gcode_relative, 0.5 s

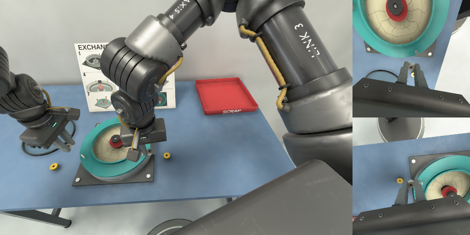R 371 -43 112, 1 0 -100, 21 98 0, 17. L 487 191 115, 0 0 -100, -88 47 0, 16. Base. Camera 122 -30 526, 62 -26 -74, -39 -92 0

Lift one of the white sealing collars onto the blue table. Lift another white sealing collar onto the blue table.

T1 G91 G1 X-31.9 Y-26.1 Z-57.8 A-0.2 B0.2 C-53.5 S0.3
T2 G91 G1 X38.9 Y40.8 Z-25.6 A0.0 B-0.4 C-56.2 S0.0
